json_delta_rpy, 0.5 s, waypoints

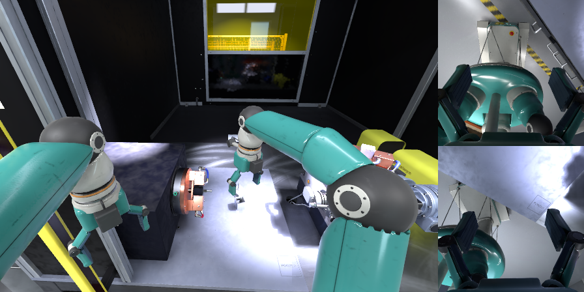R 402 -426 325, 3 0 -100, -19 -98 0, 86. L 434 -64 372, 0 0 -100, 0 -100 0, 96. Camera 128 -62 725, 64 -59 -49, -68 -74 0

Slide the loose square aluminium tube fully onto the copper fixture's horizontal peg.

{"right": {"position": {"x": 82.5, "y": -91.1, "z": -107.7}, "rotation": {"roll": -0.7, "pitch": -2.3, "yaw": -10.3}, "grip": 0.85}, "left": {"position": {"x": -0.1, "y": 0.1, "z": 0.0}}}
